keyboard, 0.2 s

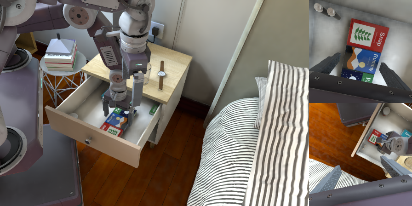R -16 466 508, 0 100 0, -31 0 95, 110. L -70 802 666, 0 100 0, -92 0 39, 110. Camera 841, 9 71 70, 99 -12 0

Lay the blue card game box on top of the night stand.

L> a1 f12
